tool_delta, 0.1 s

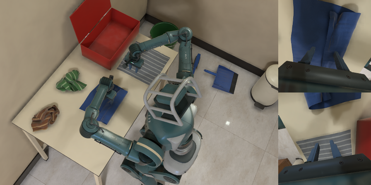R 80 1663 1052, 1 100 1, -87 1 49, 35. L -80 1710 855, 0 100 1, 86 1 -50, 62. Base. Camera 1758, 6 88 47, 100 -7 0

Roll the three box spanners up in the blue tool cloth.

R506495501500500492500 L501499495501499492503 B500500500
